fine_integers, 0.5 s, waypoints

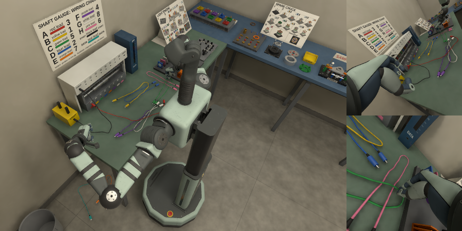R 428 -487 881, 1 10 -99, 99 -14 -1, 0, tips 13 35 105, 13 47 106, 5 37 60, -8 34 53. L 393 301 1100, 4 -41 -91, -67 67 -33, 14, tips 14 -21 90, 14 -58 92, 5 -37 62, -8 -34 56. Base. Camera -227 671 2106, 27 -56 -79, -84 -53 8
42783,-48678,88139,-23182,-20058,-1137,0,1273,3549,10490,1331,4688,10641,542,3661,6032,-799,3393,5301,39287,30111,110010,10717,-27698,6157,1370,1423,-2108,9032,1408,-5807,9163,461,-3669,6234,-818,-3356,5561,0,0,0

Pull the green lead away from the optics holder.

42735,-48552,95800,-22987,-20060,-1363,14,1278,4409,10189,1539,3329,10230,543,3666,5560,-798,3394,5007,39242,30147,110018,10713,-27691,6191,1329,1426,-2100,9033,1395,-5801,9115,459,-3693,6251,-821,-3332,5559,-1,5,-2
